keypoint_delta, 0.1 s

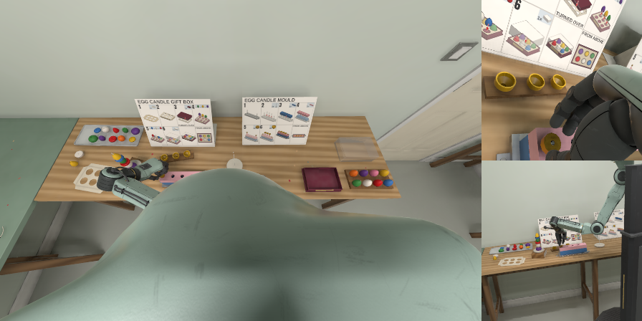R -430 794 312, 0 100 0, 56 0 83, 28, tips 17 31 147, 31 77 149, 8 79 149, -13 49 71. Base. Camera 1714, 0 90 44, 100 0 0

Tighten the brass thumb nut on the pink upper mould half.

R500497500490500484511500517t502489501i499513501m500512501r500499507
